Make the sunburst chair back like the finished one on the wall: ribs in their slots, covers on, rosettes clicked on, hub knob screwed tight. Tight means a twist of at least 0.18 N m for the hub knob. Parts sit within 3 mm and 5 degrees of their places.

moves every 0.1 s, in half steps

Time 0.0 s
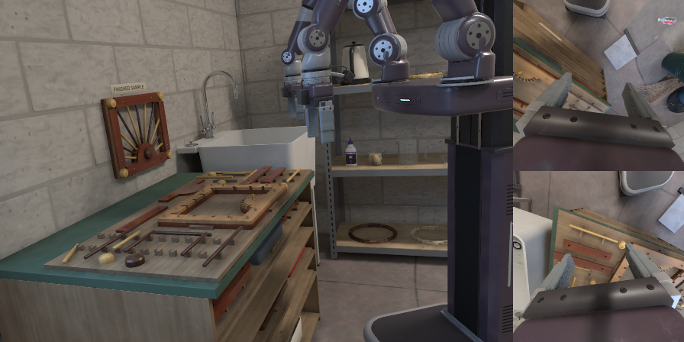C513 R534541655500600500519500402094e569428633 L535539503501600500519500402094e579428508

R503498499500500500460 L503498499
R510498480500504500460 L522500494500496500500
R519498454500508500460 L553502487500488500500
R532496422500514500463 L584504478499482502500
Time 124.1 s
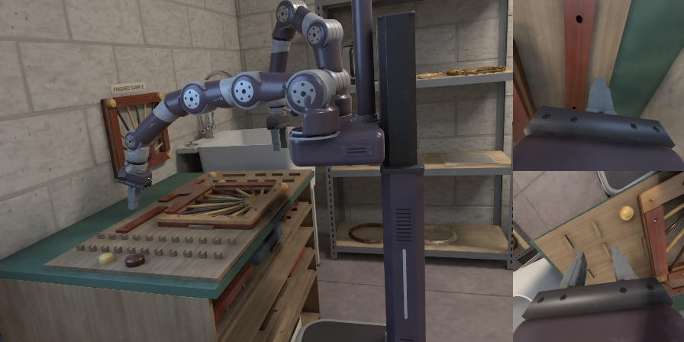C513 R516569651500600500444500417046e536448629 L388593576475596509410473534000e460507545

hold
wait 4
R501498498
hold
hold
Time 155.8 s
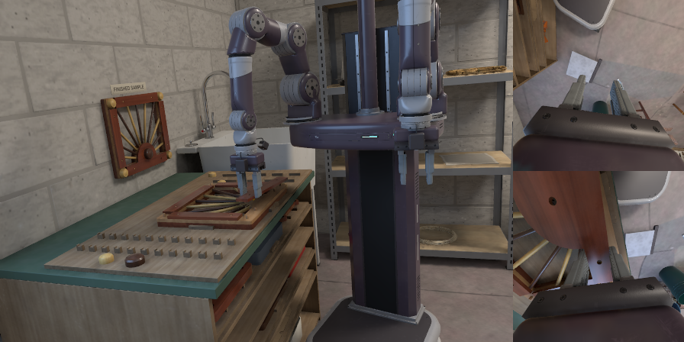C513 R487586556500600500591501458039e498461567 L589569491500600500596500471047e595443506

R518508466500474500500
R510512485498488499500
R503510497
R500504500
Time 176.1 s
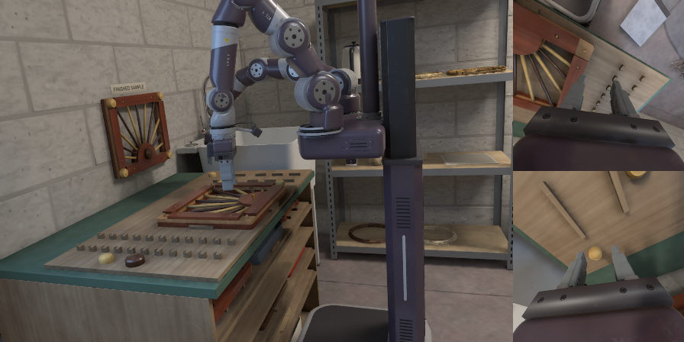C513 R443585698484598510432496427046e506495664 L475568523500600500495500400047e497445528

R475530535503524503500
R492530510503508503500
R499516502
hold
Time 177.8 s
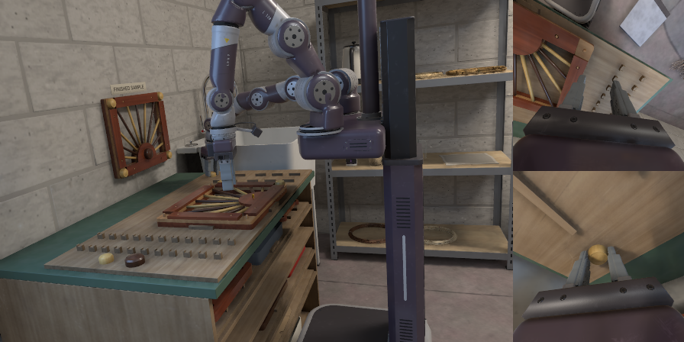C513 R438600705483598513424496435034e504520665 L475568523500600500495500400047e497445528

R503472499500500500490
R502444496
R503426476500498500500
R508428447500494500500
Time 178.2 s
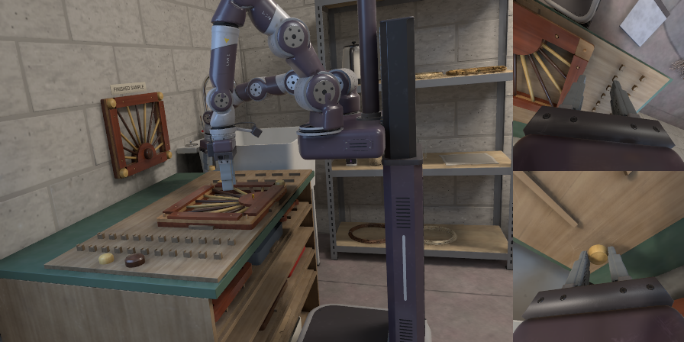C513 R438590703483598514425496434035e504506665 L475568523500600500495500400047e497445528

R512454417500490500500
R513482393499488497500
R513496384499488497490
R513498382498488499490
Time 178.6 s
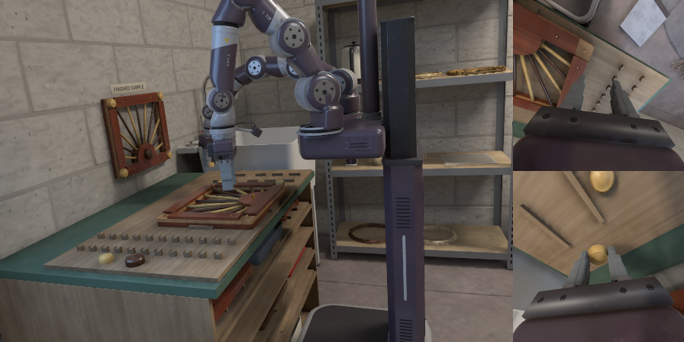C513 R440584682482598513431496428034e504488654 L475568523500600500495500400047e497445528

R515498383498488499490
R515500383498486499500
R513500389498486499500
R512500397499488497500
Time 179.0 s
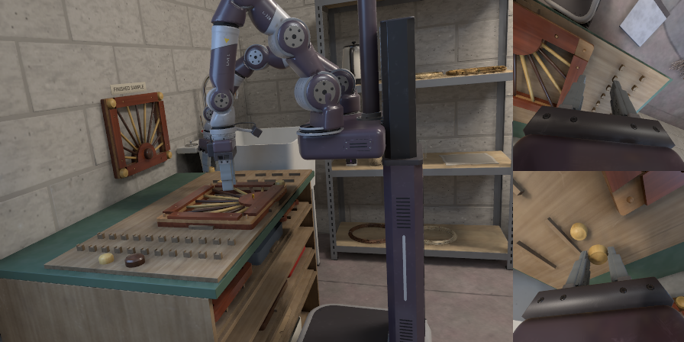C513 R443584656481598510438496422034e504480640 L475568523500600500495500400047e497445528

R512500408499490497500
R508500421498492499500e496486457 Le498500499
R506502438497494501500
R506506453500494500500
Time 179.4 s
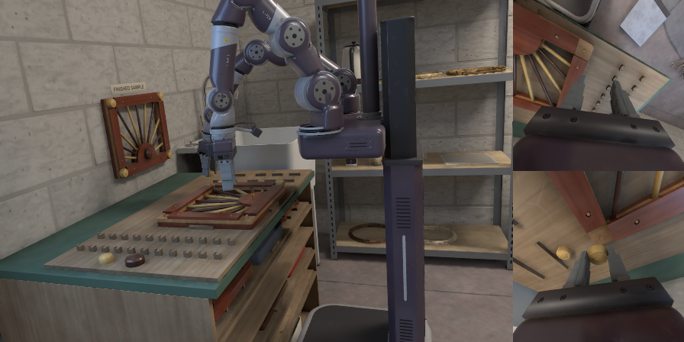C513 R445584639481598509443496418034e503477631 L475568523500600500495500400047e497445528

R506510474500496500500
R504512491
hold
hold
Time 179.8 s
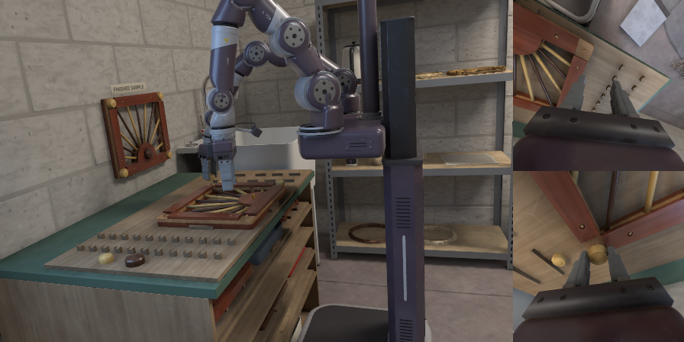C513 R446587635481598509444496417034e503478629 L475568523500600500495500400047e497445528

hold
R502498501
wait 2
R502510505
R503522510499500502500
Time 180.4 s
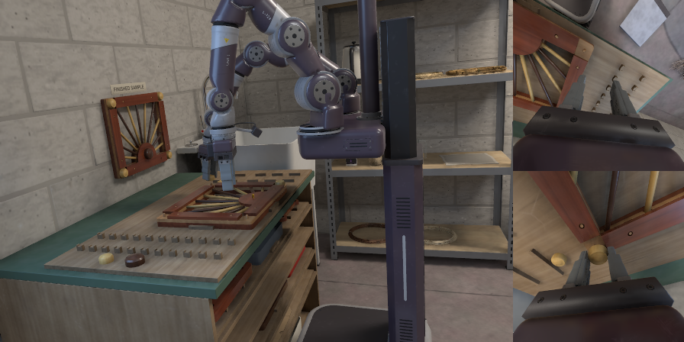C513 R446588635481598509444496417034e502479629 L475568523500600500495500400047e497445528

R501522507
R503518503
R502510501
hold
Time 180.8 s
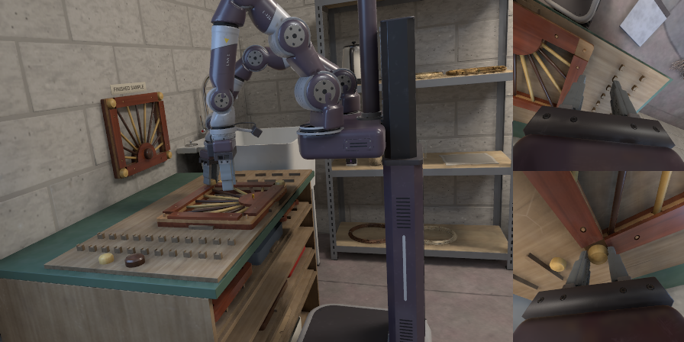C513 R446592636480598508444496417034e501482630 L475568523500600500495500400047e497445528

hold
hold
R502498501500500500510
R502498501500500500508
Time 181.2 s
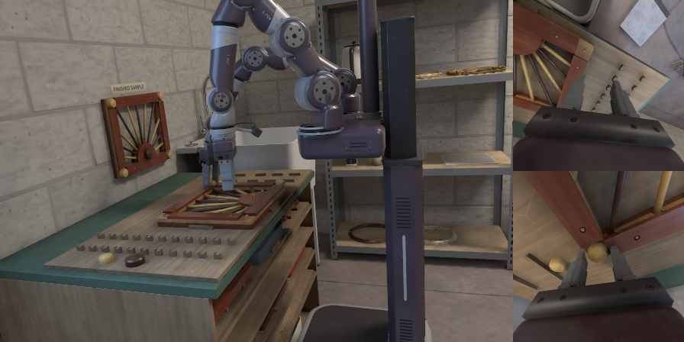C513 R446592636480598508444496417044e501482629 L475568523500600500495500400047e497445528

hold
hold
R502490501497500497500
R502474501495500491500
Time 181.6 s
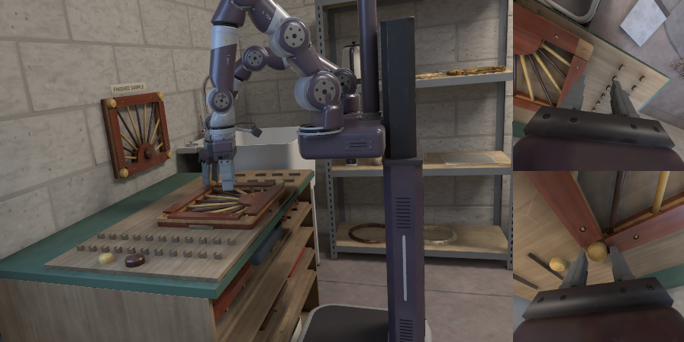C513 R446590636483598507444496417042e501482630 L475568523500600500495500400047e497445528

R504474502492500482500
R504488500488500471500
R503496499487500473472
hold
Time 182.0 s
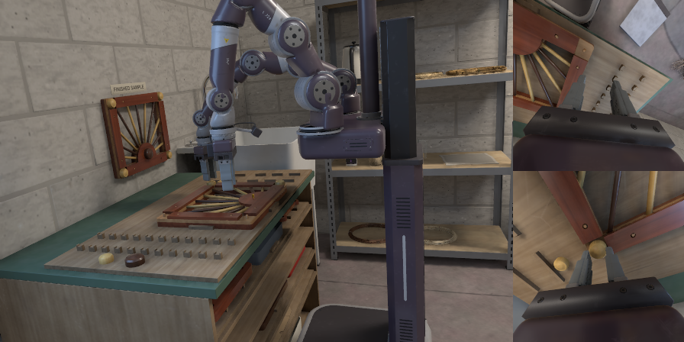C513 R446588636500600500444500417015e499485632 L475568523500600500495500400047e497445528

R504498502499500497500
hold
R502504501
R502516501
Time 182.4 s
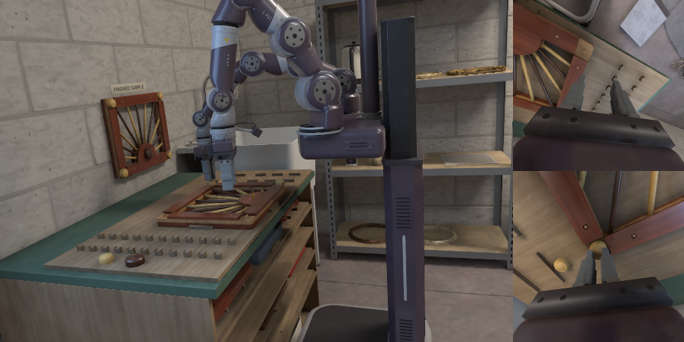C513 R446589636500600500444500417014e499486632 L475568523500600500495500400047e497445528

R502524501
R502526501
R504528500
hold
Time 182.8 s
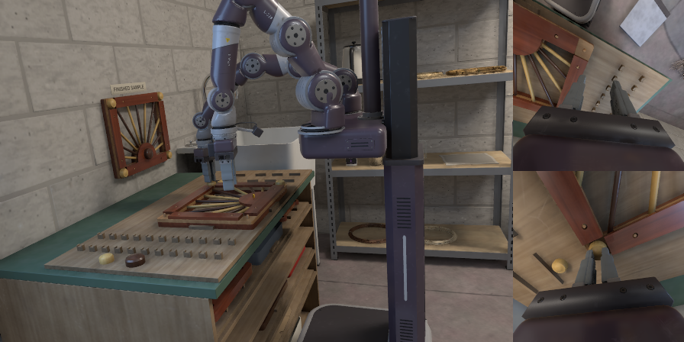C513 R446590636499600500444500417015e498488632 L476568523500600500495500400047e497445528

hold
R506528502
hold
hold
hold
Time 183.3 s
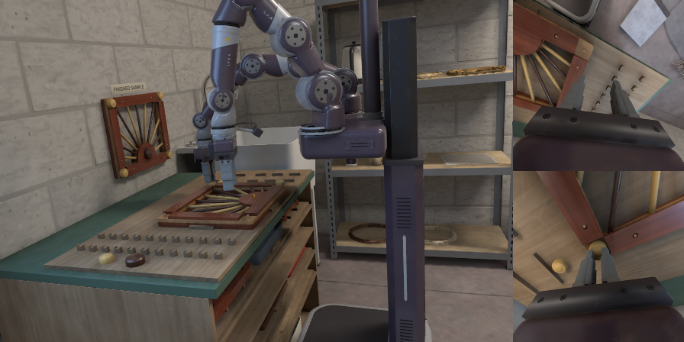C513 R446590636499600500444500417015e498489632 L475568523500600500495500400047e497445528

R515490506 L470504494499490502500
R531458513 L440510484500478504500
R559448530 L415516476501468507500
R595462543500502500500 L401518468501462509500
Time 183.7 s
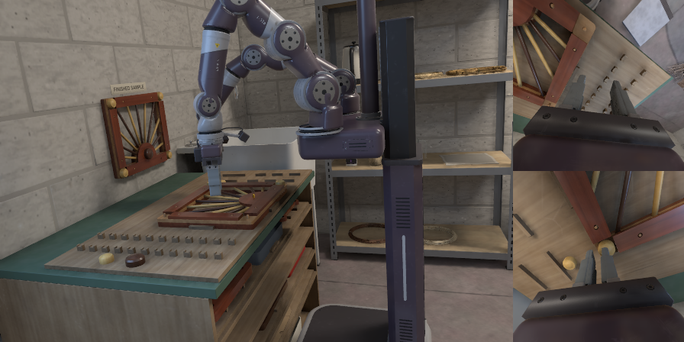C513 R452584640500600500444500417014e502479634 L463571520497600501509501400047e492449526

R610474549 L391518464500458511500
R611478550500502500500 L386520462498456510500
R611478552 L385522464498456510500
R609478551501502498500 L387522465498458510500
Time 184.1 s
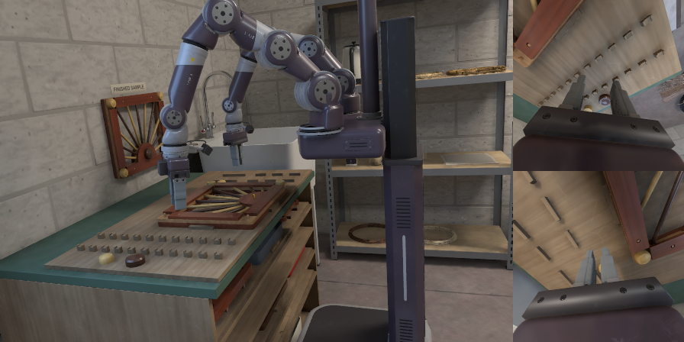C513 R476579651499600500443499418014e514464641 L438576511492600498541502409047e480460522

R611478552 L388520463495458511500
R611480550499502497500 L388520463494458510500
R611480550 L386520462494456510500
R609478551501502498500 L390522464494458510500
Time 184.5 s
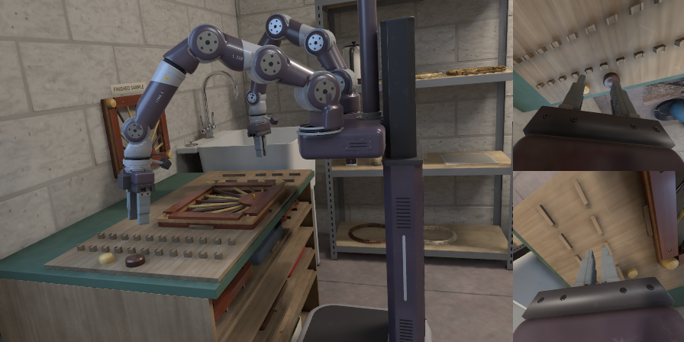C513 R500575662499600499442499419014e528455649 L413581503488599491568502427047e470477520

R611478552 L401528466494462509500
R610480549501502498500 L422532475495470507500
R599482544 L455536484497482507500
R587484540502502496500 L483534493498492506500
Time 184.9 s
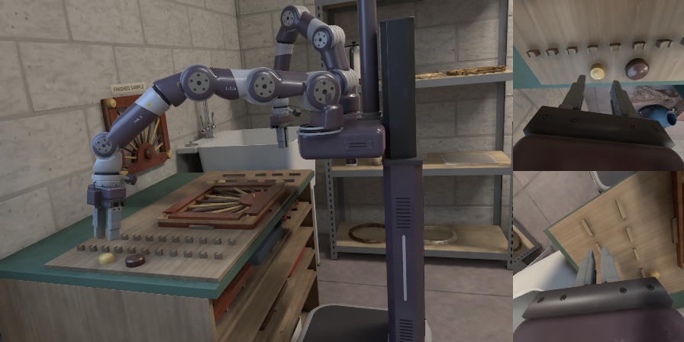C513 R522570673499600499440499420014e543449655 L396588497487598485582503443047e463499519

R568488530 L496520498
R546492521501502498500
R523496512
hold
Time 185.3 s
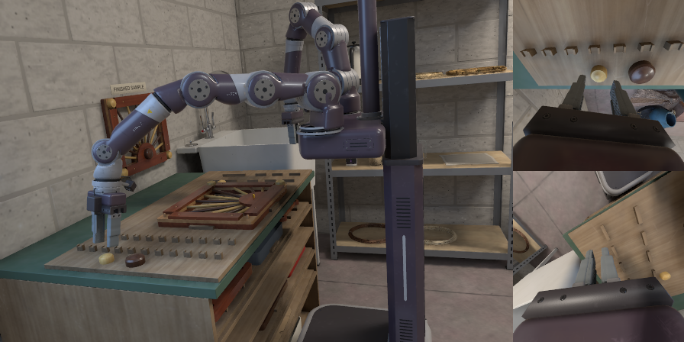C513 R532569677499600500439499420014e549447657 L395591496486598485583503444047e463501519

hold
L502498501
hold
hold
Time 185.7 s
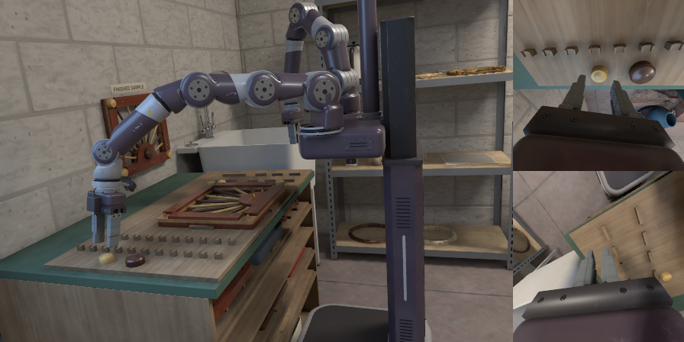C513 R532569677500600500439500420014e549447657 L395591497486598485583503444047e463501519

L501518498499500497500
L497540497496500494500
L495544496
L498536495
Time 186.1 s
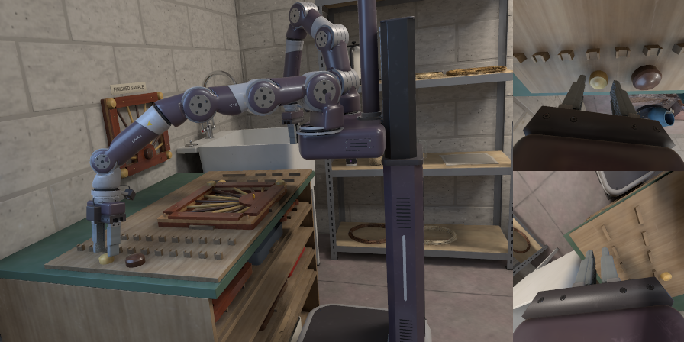C513 R532569677500600500439500420014e549447657 L394598496489598483583500444047e462512520

L502518496500500500500
L503504499500500500460
L502498501500502500460
L502498501500502500460
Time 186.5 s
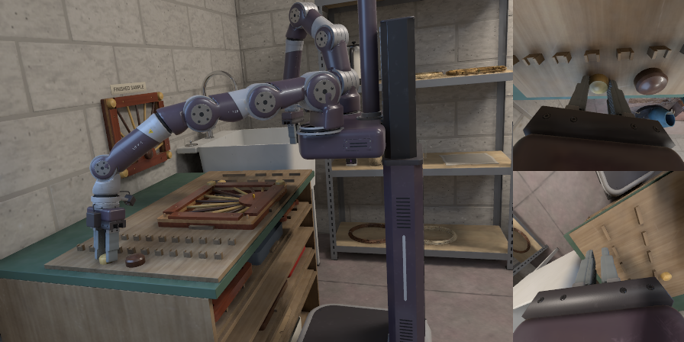C513 R532569677500600500439500420014e549447657 L394601495489598483583499444035e462516519

L502498501500500500490
L502494501499500502490
L502468501499500502490
L502440505500500500500
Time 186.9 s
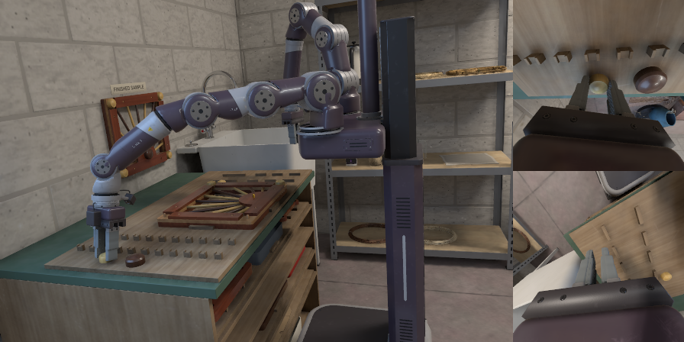C513 R532569677500600500439500420014e549447657 L394599495488598483583500444035e462512520

L514426529501506498500
L528430559500514500500
L542454588500522500500
L549482608501528498500
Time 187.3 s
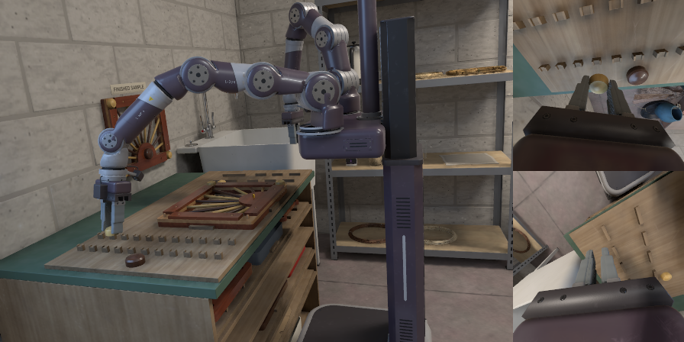C513 R532569677500600500439500420014e549447657 L399585507486598484576500435035e464490526

R502498501 L551498614501528498500
L550500615501528498500
L551498614501528498500
L549498608501528498500
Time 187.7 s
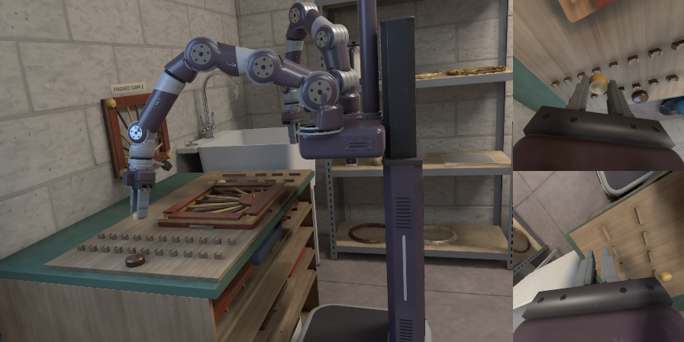C513 R532569678500600500439500420014e549447657 L409585533483598487561499420035e467478539

L543500595503524499500
L538502582503520499500
L529502566500518500500
L523504548500514500500
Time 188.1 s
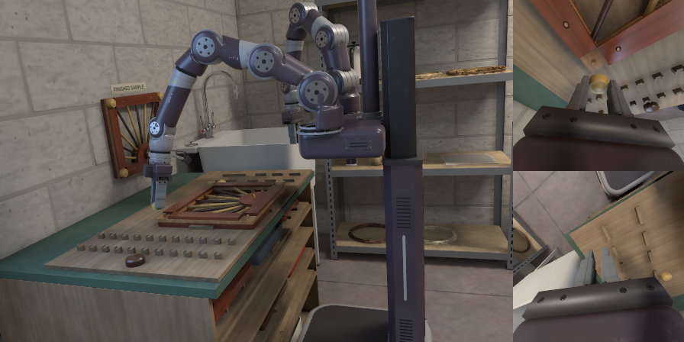C513 R532569678500600500439500420014e549447657 L417585551481598489547499412035e471474550

L515510528
L506514511
hold
L503502499
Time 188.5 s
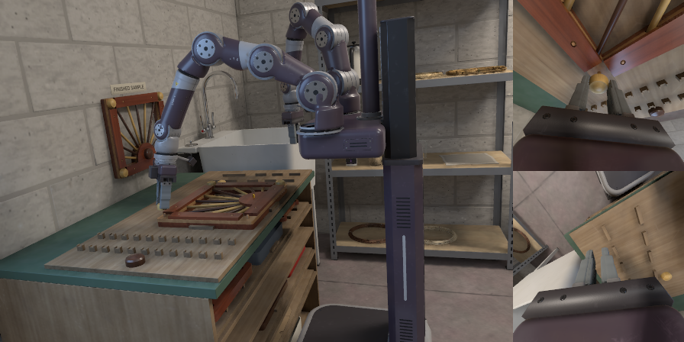C513 R532569678500600500439500420014e549447657 L419588555481598490544500410035e471476552

L503500499
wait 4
L501498498
hold
L501498498
hold
hold
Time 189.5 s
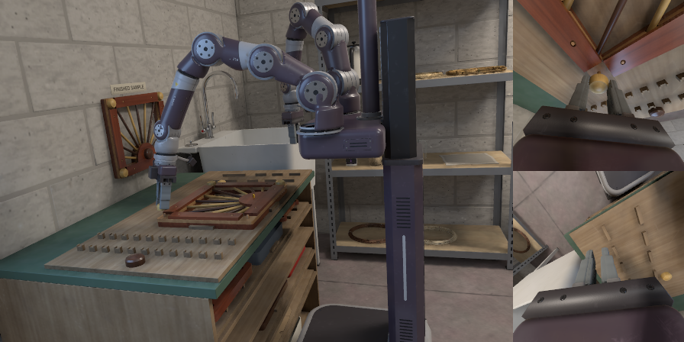C513 R532569678500600500439500420014e549447657 L419588555481598490544500410035e471476552

L503508499502502501500
L503518499
L503520499
L502516501
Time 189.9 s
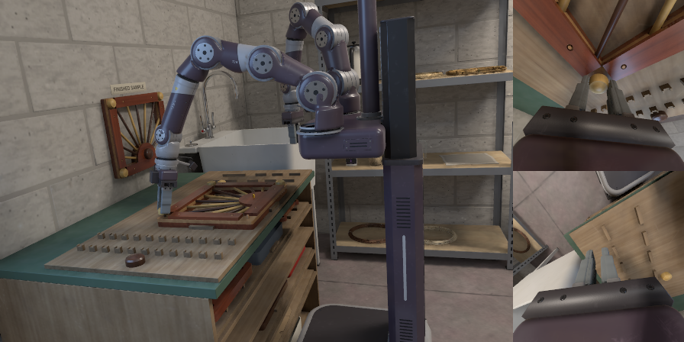C513 R532569678500600500439500420014e549447657 L419592555481598491544500410035e470478552

L502508501
hold
hold
hold
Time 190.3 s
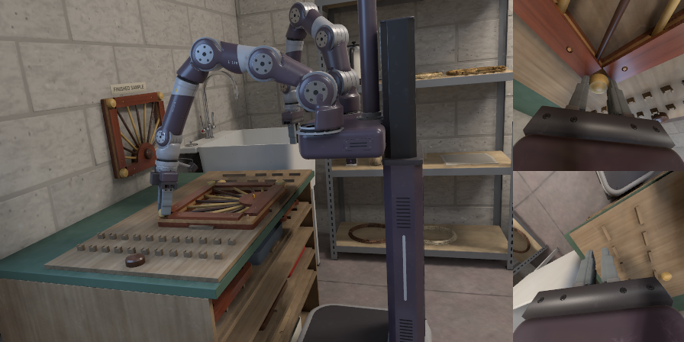C513 R532569678500600500439500420014e549447657 L419592555481598491544500410035e469479552

hold
L501498498500500500510
L501498498500500500508
hold
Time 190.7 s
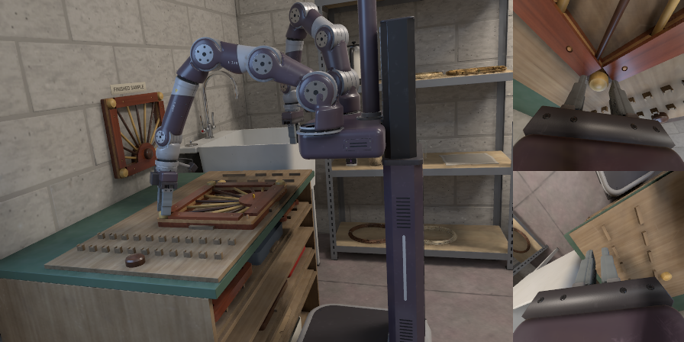C513 R532569678500600500439500420014e549447657 L419592555481598491544500410043e469479552

hold
L501490498502500496500
L503478499504500491500
L503476499508500481500
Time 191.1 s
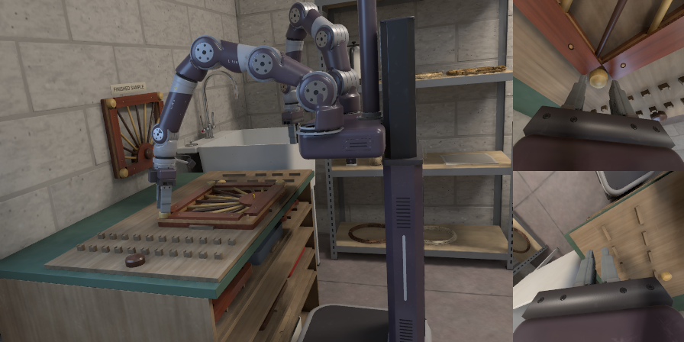C513 R532569678500600500439500420014e549447657 L419590555486599493544500410043e469478551

L503488499513500473500
L502498501512500475500
L502500501507502488500
L502498501
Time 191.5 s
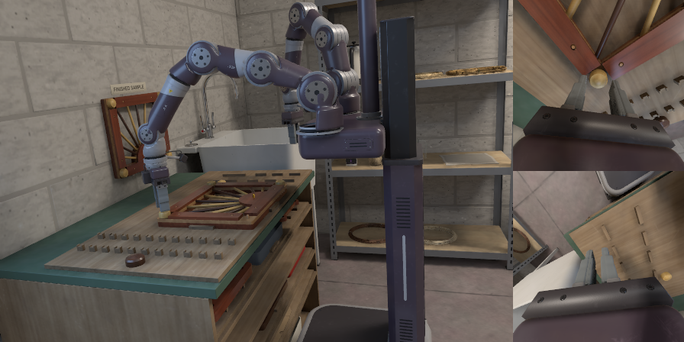C513 R532569678500600500439500420014e549447657 L419589555500600500543500410043e467481548

hold
L503498499500498500471
hold
hold
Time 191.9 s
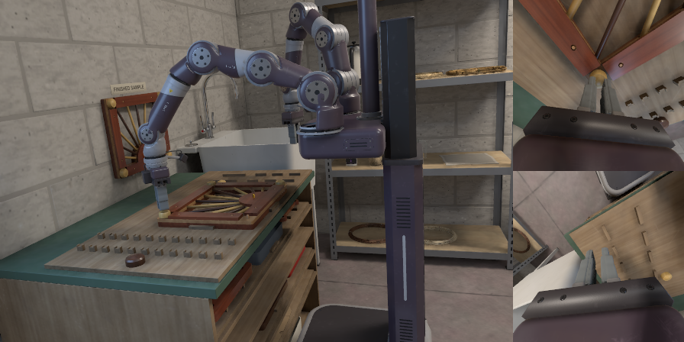C513 R532569678500600500439500420014e549447657 L419589555500600500544500410014e467481548

L500498500
L500504500
L503516499
L503524499
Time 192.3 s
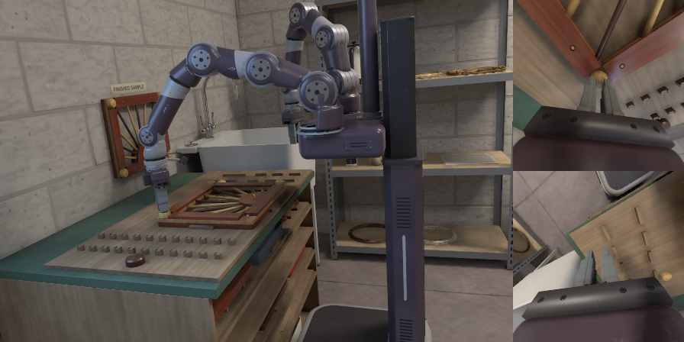C513 R533569678500600500439500420014e549447657 L419591555500600500544500410014e466483548

L503526499
L503530497
hold
hold
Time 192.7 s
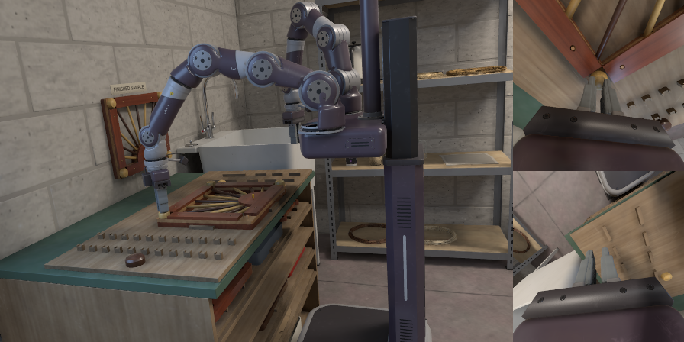C513 R533569678500600500439500420014e549447657 L419591555499600500544501410014e466484548

hold
hold
L507490509501498498500
L513458527502494496500
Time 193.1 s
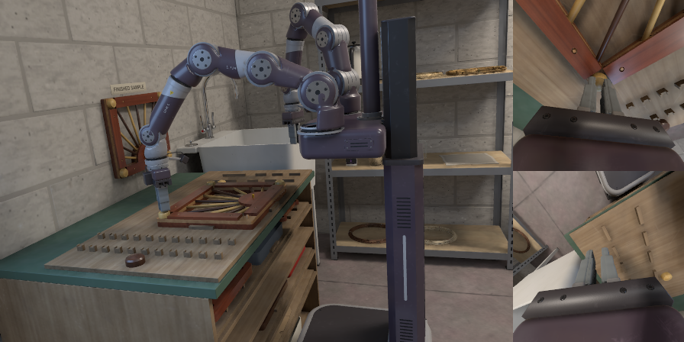C513 R532569678500600500439500420014e549447657 L420589557500600501545500411014e467482549

L522456563503486497500
L540478598505480493533
L544492615506476491500
L542496619507474492500
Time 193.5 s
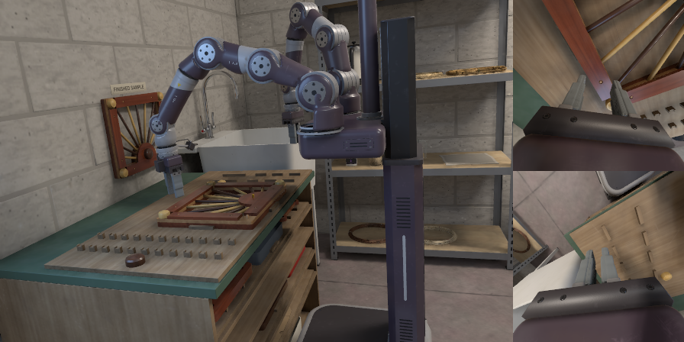C513 R533569678500600500439500421014e549447657 L427585578505600504559500419047e471478559

L542500619509474493500
L540498618509476495500
L540496618509476495500
L543498617509474493500
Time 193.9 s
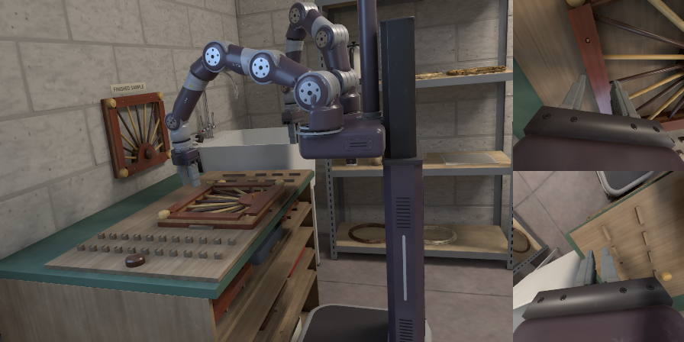C513 R532569678500600500439500420014e549447657 L436585605507599510573502432047e476480572

L540498618509474493500
L540496620510474496500
L540498618510476496500
L540498618510476496500
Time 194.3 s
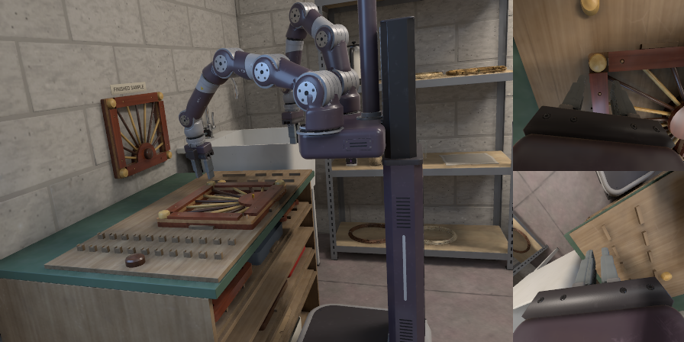C513 R533569678500600500439500420014e549447657 L444585631509598517585502447047e481485584

L539496617512474496500
L539498617512474496500
L534506602510478497500
L528514585509482499500
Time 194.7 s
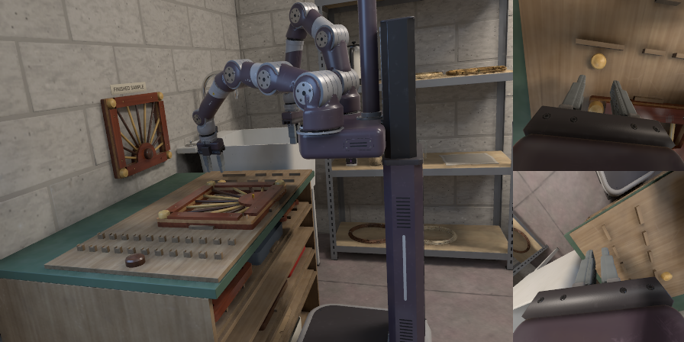C513 R533569678500600500439500420014e549447657 L452586655507597525593503463047e487494595

L518526551506490500500
L507532520504496500500
L501518503
L501504498
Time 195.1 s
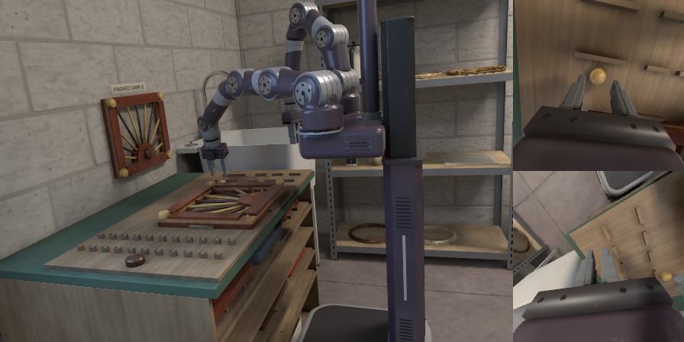C513 R532569678500600500439500420014e549447657 L453591660506596527594503467047e489502598

L501498498
hold
hold
L499520502500498500500
L500540506497498501500
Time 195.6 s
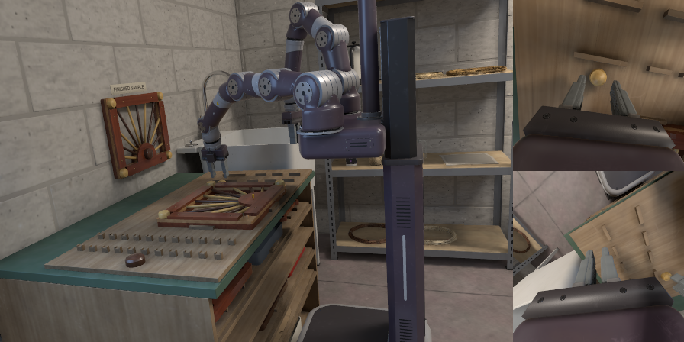C513 R533569678500600500439500421014e549447657 L453594660506596527594503467047e489504598

L501544509
L503538508
L503522503
L502506501502500501460
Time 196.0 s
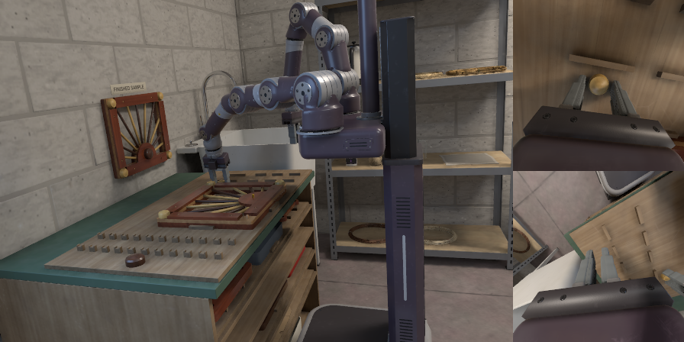C513 R533569678500600500439500420014e549447657 L453601662506596526594503467047e489515599

L501498498502500501460
L501496498500500500460
hold
hold
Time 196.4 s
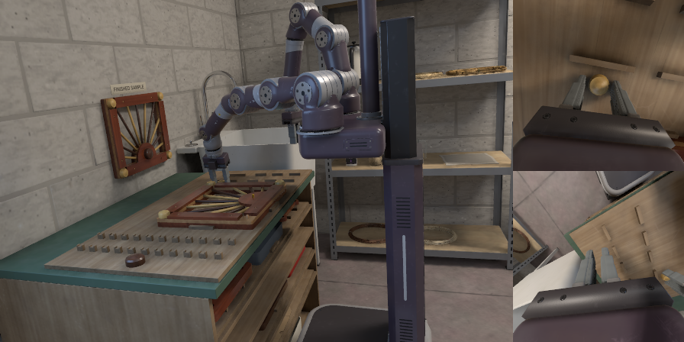C513 R533569678500600500439500420014e549447657 L453601662506596526594503467046e489515599

hold
L502498496502500501465
hold
L502492496
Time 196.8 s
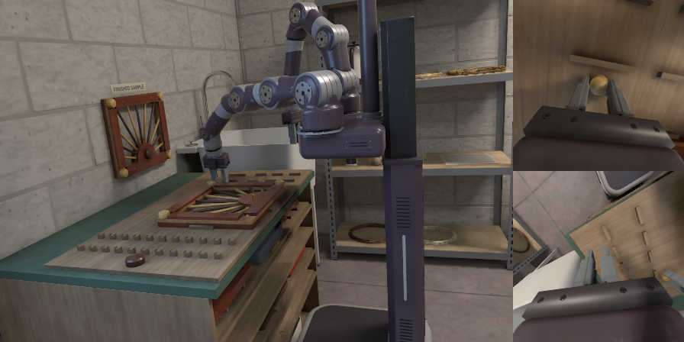C513 R533569678500600500439500420014e549447657 L453601662505596527594504467035e489514599

L501468498
L502440494
L509428467498496499500
L516430435498492499500
